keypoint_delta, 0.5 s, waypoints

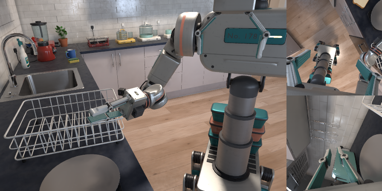R -160 317 568, -74 -9 -67, -33 91 24, 22. L 236 156 604, 0 100 0, -92 0 40, 144. Camera 532, -2 41 91, 100 4 0

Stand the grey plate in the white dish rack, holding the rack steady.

R564606499436577583475579588 L500500500
